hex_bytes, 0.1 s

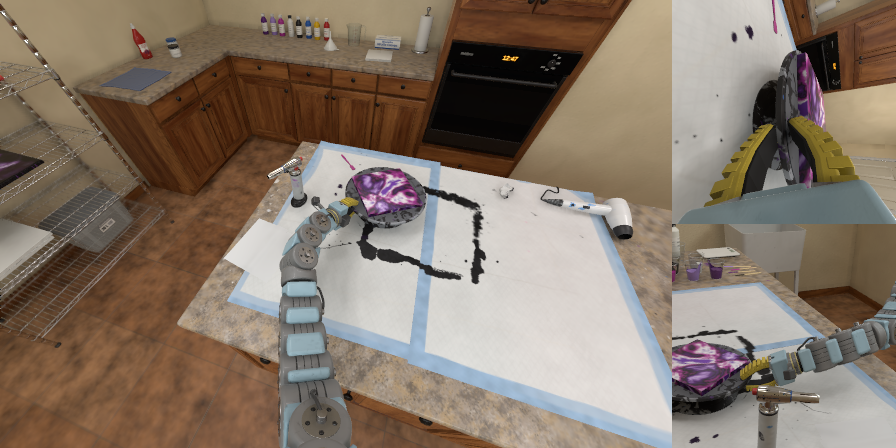R 64 677 625, 57 37 73, 23 -93 29, 13. Camera 1666, 0 78 62, 100 0 0

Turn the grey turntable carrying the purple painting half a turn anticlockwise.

7CD7F57EB80284A7DCE6A
